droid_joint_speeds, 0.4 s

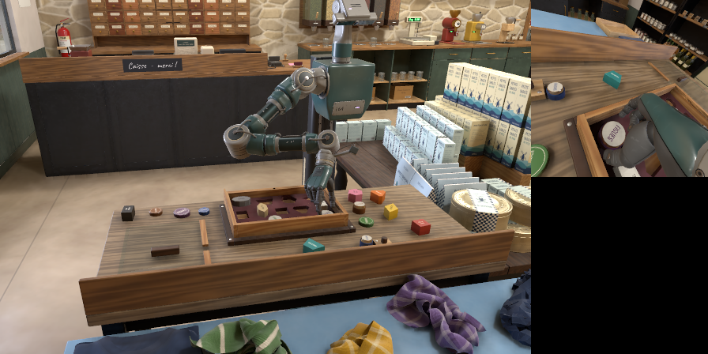R joints 29 56 -51 129 15 -99 114, 464 -221 57, 24 14 -96, 58 -82 2, 42, tips 15 7 125, 15 86 125, 6 43 68, -10 41 59, -22 41 53. Torso joints 743. Base. Camera 1572 -755 699, -88 26 -40, 28 96 1

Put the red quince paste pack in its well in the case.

[0.44, -0.23, -0.01, 0.00, 0.29, -0.22, -0.45, 0.69, 0.000, 0.020, 0.000, 0.001, -0.017, 0.000, 0.000, 0.003, 0.007, 0.000, 0.002, 0.011, 0.001, -0.002, 0.007, -0.002, 0.000, 0.000, 0.000]
